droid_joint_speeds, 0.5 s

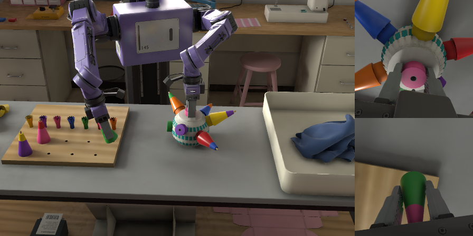R joints 131 16 2 68 22 -72 96, 620 -313 110, 6 22 -97, 100 2 7, 39. L joints 107 0 68 50 85 103 -89, 603 0 132, 0 -1 -100, 98 -22 0, 40. Torso joints 626. Base. Camera 1866 -440 940, -81 25 -53, 29 96 0

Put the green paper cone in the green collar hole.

[0.00, 0.35, 0.24, 0.33, 0.26, 0.27, -0.23, 0.61, 0.00, 0.00, 0.00, 0.00, 0.00, 0.00, 0.00, 0.66, 0.000, 0.000, 0.000, 0.000]
